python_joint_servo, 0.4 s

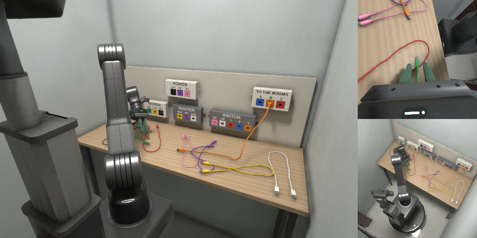R joints -42 44 79 -10 94 132, 435 204 70, -32 -53 -79, -94 5 34, 30. Torso joints 371. Base. Camera -345 -433 555, 81 43 -39, 46 -89 -2
arm.servo_j([-0.741, 0.766, 1.379, -0.175, 1.634, 2.311])
arm.gripper.move(0.030)
torso.move(0.371)
base.move(0.000, 0.000, 0.000)

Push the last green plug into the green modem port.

arm.servo_j([-0.709, 0.727, 1.477, -0.130, 1.470, 2.386])
arm.gripper.move(0.024)
